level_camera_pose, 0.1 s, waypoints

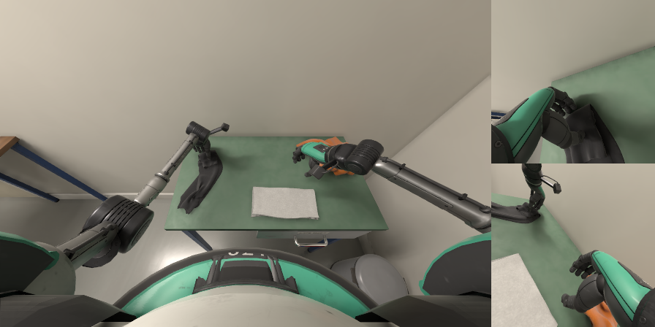R 198 471 329, -3 100 8, -42 -9 90, 46, tips 15 16 125, 21 77 125, 4 78 125, -13 78 122, -28 80 109. L -181 595 492, 5 99 -11, 42 -13 -90, 44, tips 15 -17 125, 21 -75 125, 4 -75 125, -12 -75 121, -28 -77 109. Base. Head 0 53. Camera 1420, 0 81 59, 100 0 0
R550618332497600508458491590046t500500500i500500500m500500500r500500500l500500500 L455649373505599489542487410044t500500500i500500500m500500500r500500500l500500500 B500500500 E500500

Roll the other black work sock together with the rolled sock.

R549618332497600508457492590046t500499500i500499500m500501500l500499500 L455649373505599489542487410036t500496500i500505500m500505500r500505500l500505500 E502496
